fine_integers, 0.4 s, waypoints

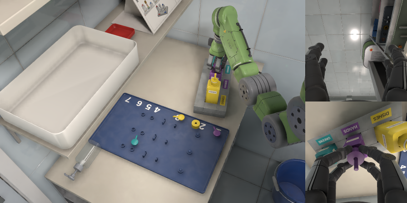R 459 -580 994, 0 0 -100, 9 100 0, 11, tips 19 -14 146, 18 13 146, -18 14 146, -18 -14 146. L 468 359 963, 0 0 -100, 0 -100 0, 126, tips 18 74 147, 18 -74 147, -18 -74 147, -18 74 147. Base. Camera 189 321 1873, 37 -52 -77, -86 -51 -7
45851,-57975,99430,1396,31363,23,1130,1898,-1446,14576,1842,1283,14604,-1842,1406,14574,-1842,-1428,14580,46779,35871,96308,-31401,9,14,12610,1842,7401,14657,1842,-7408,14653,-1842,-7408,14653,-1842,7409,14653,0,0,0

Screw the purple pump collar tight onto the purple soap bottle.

45822,-57934,99428,14506,27855,9,57,1858,-747,14318,1842,75,14121,-1842,289,14189,-1842,-259,14095,46788,35889,96297,-31408,8,-1,12610,1842,7401,14657,1842,-7408,14653,-1842,-7408,14653,-1842,7409,14653,-3,11,-1
